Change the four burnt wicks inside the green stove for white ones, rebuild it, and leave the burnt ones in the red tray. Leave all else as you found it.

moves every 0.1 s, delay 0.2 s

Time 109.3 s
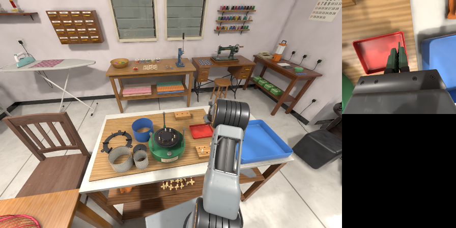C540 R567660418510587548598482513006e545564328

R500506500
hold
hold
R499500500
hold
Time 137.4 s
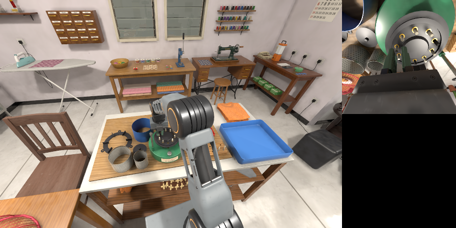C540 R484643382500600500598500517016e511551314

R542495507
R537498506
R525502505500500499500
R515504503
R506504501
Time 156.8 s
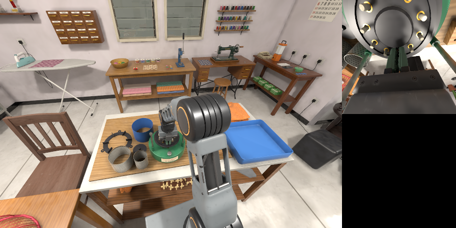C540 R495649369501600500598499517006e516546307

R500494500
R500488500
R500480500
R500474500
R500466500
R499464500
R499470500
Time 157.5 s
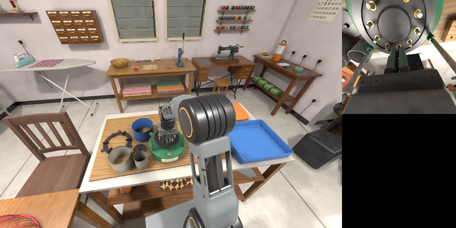C540 R495643369501600500598499517006e517544303

R500481500
R500494500
hold
R500502500
hold
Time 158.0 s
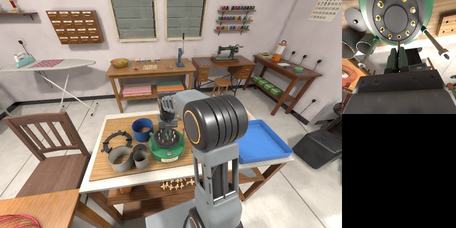C540 R495630369501600500598499517006e519542298

hold
hold
R502496502502500500500
R507492506506500499500
R518492516509500499500
R528495525510500498500
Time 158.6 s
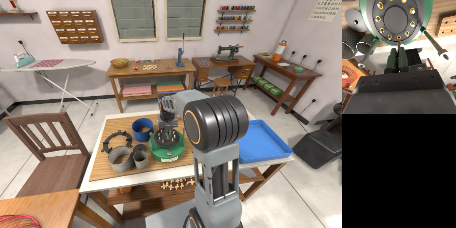C540 R496630369501600502598499517006e519541298

R537500532510500498500
R541504535509500498500
R543507536508500498500
R543509536508500498500
R542511536508500498500
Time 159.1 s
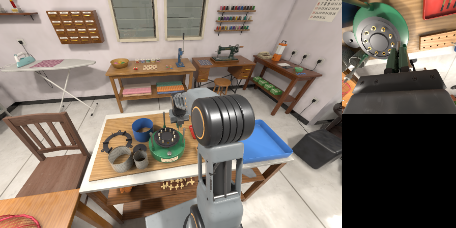C540 R513629384504598518598493517006e523542299

R542514535509500498500
R541520535511501498500
R538526533512501498500
R534533529512500497500
R529538525512500497500
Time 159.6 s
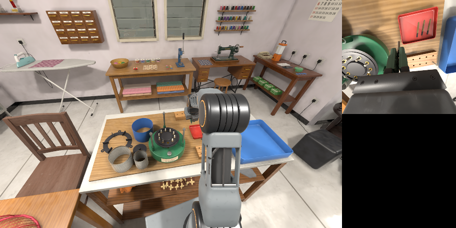C540 R536639404507593536598487515006e530549313

R521543519512500497500
R515545513512500497500
R508535507509500498500
R503524503505500500500
R500517501503500500500
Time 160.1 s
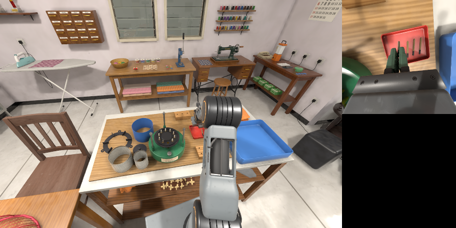C540 R547659413511584553597479512006e535559325

R499514500
R498511499501500500512
R499506499
hold
hold
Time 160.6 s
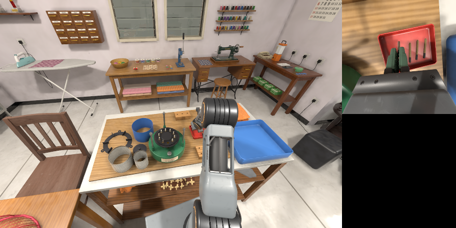C540 R547666413511582556597480511006e535562328

hold
hold
hold
hold
R500499500
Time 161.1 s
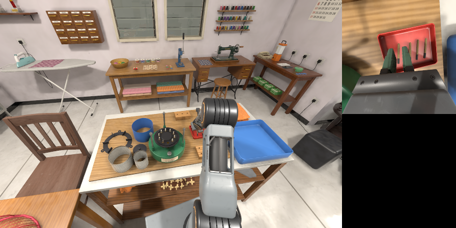C540 R547666413511582556597480511018e535562329

R500498500499500500500
R500498500
hold
hold
hold
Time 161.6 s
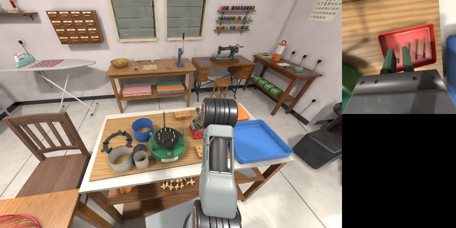C540 R547665413511583555597479511018e535562328

R503494499497501500500
R504488496494501500500
R509481487490500502500
R516477477486499503500
R525478468485499504500
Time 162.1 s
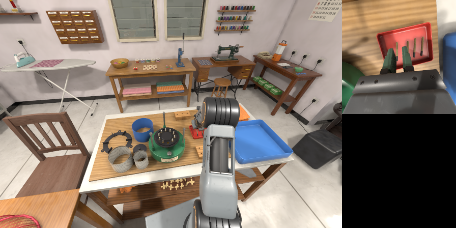C540 R548662412512586550597480511018e535561327

R531485461485500503500
R536491456487500503500
R537495455489500502500
R538498455489500502500
R537501456488500501500
